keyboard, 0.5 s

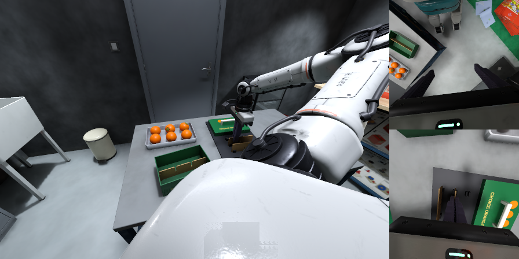R 203 427 516, -1 100 0, -17 0 98, 2. L -352 36 30, 0 100 0, -43 0 -90, 128. Base. Head -64 35. Camera 476, 0 58 81, 100 0 0

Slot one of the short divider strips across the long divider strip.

R> r33 q3 x2
